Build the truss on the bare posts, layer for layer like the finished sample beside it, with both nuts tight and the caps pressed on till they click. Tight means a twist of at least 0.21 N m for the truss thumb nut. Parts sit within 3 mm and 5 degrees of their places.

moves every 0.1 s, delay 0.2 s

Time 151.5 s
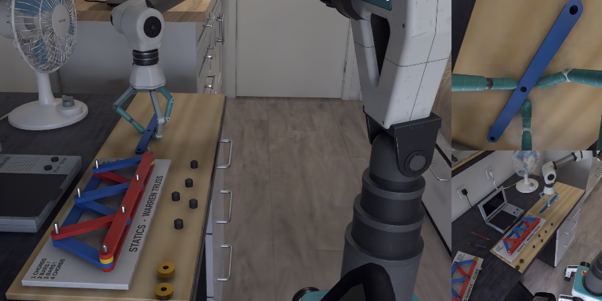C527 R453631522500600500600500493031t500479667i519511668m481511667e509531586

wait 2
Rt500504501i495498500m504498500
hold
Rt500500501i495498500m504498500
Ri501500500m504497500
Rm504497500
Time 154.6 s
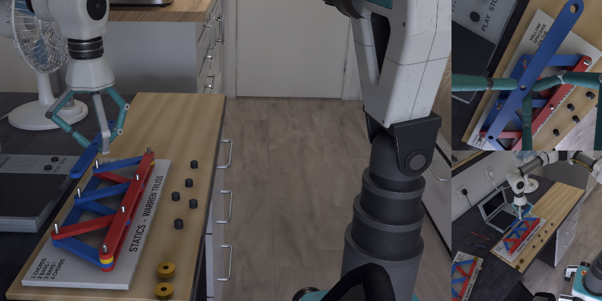C527 R439608452500600500600500494020t500479667i512508667m488508666e472521536

R493504461
R495507470
R497511481
R499511490
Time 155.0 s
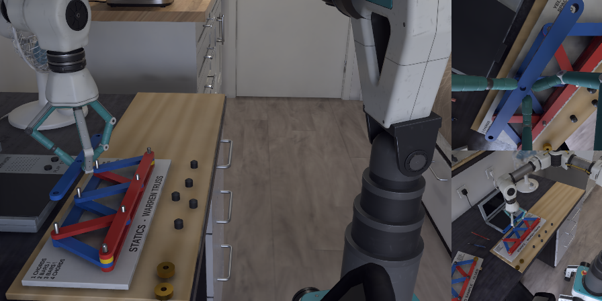C527 R436609437501600500600499494020t500479667i512508667m488508666e467522520

hold
hold
hold
hold
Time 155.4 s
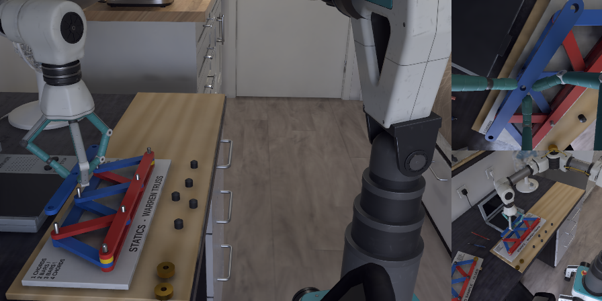C527 R435613433500600500600500494020t500479667i512508667m488508666e467525515

R502501499
R502504498500499501500
R503506498
R503507498500499500500
R502507499
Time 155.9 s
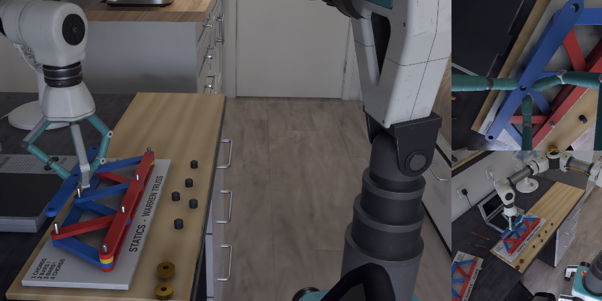C527 R435614433500600500600500495020t500479667i512508667m488508666e467525515

R502507499
R501505499
R501504499
R501503500
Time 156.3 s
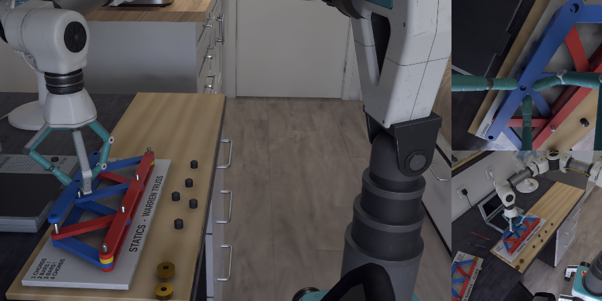C527 R436617433500600500600500495020t500479667i513508667m488508666e467527514

R501503500
R501502500
R501502499
R501501499
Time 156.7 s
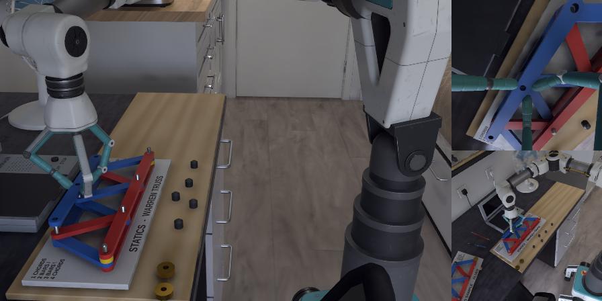C527 R436618433500600500600500495020t500479667i513508667m488508666e467528514

hold
hold
hold
R501504499
R501508499
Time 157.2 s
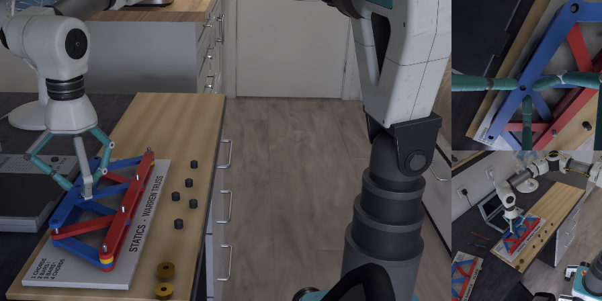C527 R436619433500600500600500495020t500479667i513508667m488508666e466528514

R501509499
R501507499
hold
hold
